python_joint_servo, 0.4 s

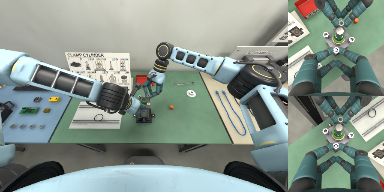R joints 86 25 -90 81 114 -88 0, 445 -35 194, -37 26 -89, 58 81 -1, 7, tips 19 -11 130, 19 12 131, -19 5 128, -19 -6 128. L joints 113 36 -116 138 -113 58 -16, 368 36 192, 36 -26 -90, -59 -81 0, 7, tips 19 12 130, 19 -11 130, -19 -6 128, -19 5 128. Torso joints 782. Base. Head 0 54. Camera 127 1 622, 58 0 -81, 0 -100 0
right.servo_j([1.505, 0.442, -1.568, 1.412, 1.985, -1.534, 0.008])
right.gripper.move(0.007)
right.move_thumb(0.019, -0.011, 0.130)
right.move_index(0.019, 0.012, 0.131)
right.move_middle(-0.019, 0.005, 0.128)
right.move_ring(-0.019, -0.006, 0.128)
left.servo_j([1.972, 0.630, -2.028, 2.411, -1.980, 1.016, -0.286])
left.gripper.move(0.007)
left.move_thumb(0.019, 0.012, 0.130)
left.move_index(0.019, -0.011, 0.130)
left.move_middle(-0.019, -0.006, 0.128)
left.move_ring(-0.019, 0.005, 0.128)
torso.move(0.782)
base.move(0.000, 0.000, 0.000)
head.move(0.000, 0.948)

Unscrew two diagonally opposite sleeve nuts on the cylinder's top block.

right.servo_j([1.505, 0.356, -1.565, 1.311, 1.977, -1.627, -0.191])
right.gripper.move(0.012)
right.move_thumb(0.019, -0.015, 0.130)
right.move_index(0.019, 0.015, 0.131)
right.move_middle(-0.019, 0.008, 0.129)
right.move_ring(-0.019, -0.009, 0.128)
left.servo_j([1.957, 0.531, -1.996, 2.411, -2.021, 1.144, 0.017])
left.gripper.move(0.012)
left.move_thumb(0.019, 0.016, 0.130)
left.move_index(0.019, -0.014, 0.130)
left.move_middle(-0.019, -0.009, 0.128)
left.move_ring(-0.019, 0.008, 0.128)
torso.move(0.783)
